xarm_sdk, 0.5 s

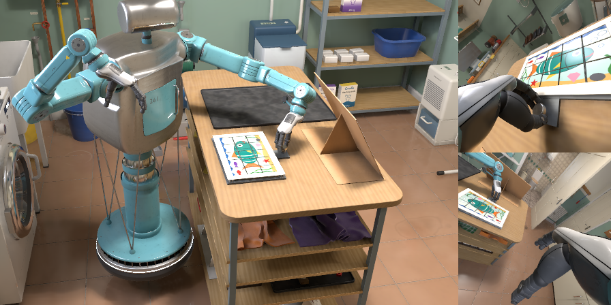R 360 -400 363, 0 0 -100, 92 38 0, 96, tips 15 -12 123, 21 106 124, 4 106 125. L 625 166 40, 0 -1 -100, 4 100 -1, 22, tips 17 -27 124, 24 -63 125, 6 -63 125. Base. Camera 1395 -1398 1050, -47 72 -52, 83 56 2
right.set_servo_cartesian([360.0, -399.7, 363.0, -179.9, 0.1, 112.6])
right.set_gripper_position(850)
right.move_thumb(15.1, -12.1, 123.1)
right.move_index(21.2, 105.7, 124.2)
right.move_middle(4.1, 106.4, 125.3)
left.set_servo_cartesian([625.2, 166.1, 39.5, -179.4, 0.0, 178.0])
left.set_gripper_position(194)
left.move_thumb(17.2, -26.6, 124.0)
left.move_index(24.3, -63.5, 125.0)
left.move_middle(6.5, -63.5, 125.1)
base.move(0.0, 0.0, 0.0)

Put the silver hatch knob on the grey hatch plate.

right.set_servo_cartesian([360.2, -399.9, 362.8, -179.9, 0.1, 112.6])
right.move_thumb(15.0, -12.0, 123.1)
right.move_index(21.2, 105.6, 124.3)
right.move_middle(4.0, 106.3, 125.3)
left.set_servo_cartesian([625.3, 165.4, 39.0, -179.9, 0.0, 183.0])
left.set_gripper_position(238)
left.move_thumb(17.3, -23.8, 124.4)
left.move_index(24.2, -66.3, 125.3)
left.move_middle(6.5, -66.6, 125.3)
